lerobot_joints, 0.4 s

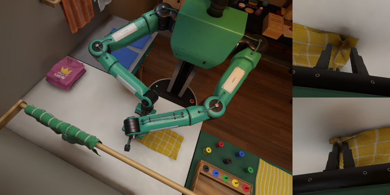R joints 74 36 -96 110 -122 78 -102, 553 -122 796, 25 0 -97, -1 100 -1, 8. L joints 77 -10 -89 45 86 -88 54, 648 -128 812, -15 0 -99, -1 -100 0, 38. Torso joints 597. Base. Camera 871 -35 1664, -48 -14 -87, -42 90 9
{"right_j1.pos": 74.3, "right_j2.pos": 36.1, "right_j3.pos": -95.6, "right_j4.pos": 110.3, "right_j5.pos": -121.9, "right_j6.pos": 77.8, "right_j7.pos": -101.5, "right_grip.pos": 8, "left_j1.pos": 77.0, "left_j2.pos": -9.8, "left_j3.pos": -89.4, "left_j4.pos": 44.8, "left_j5.pos": 85.9, "left_j6.pos": -88.1, "left_j7.pos": 54.1, "left_grip.pos": 35, "t1.pos": 597.4, "forward.pos": 0.0, "left.pos": 0.0, "turn_left.pos": 0.0}

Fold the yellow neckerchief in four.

{"right_j1.pos": 74.0, "right_j2.pos": 36.1, "right_j3.pos": -95.6, "right_j4.pos": 110.1, "right_j5.pos": -122.0, "right_j6.pos": 77.5, "right_j7.pos": -101.6, "right_grip.pos": 6, "left_j1.pos": 77.0, "left_j2.pos": -11.0, "left_j3.pos": -89.2, "left_j4.pos": 43.1, "left_j5.pos": 85.8, "left_j6.pos": -88.1, "left_j7.pos": 53.7, "left_grip.pos": 35, "t1.pos": 597.2, "forward.pos": 0.0, "left.pos": 0.0, "turn_left.pos": 0.0}
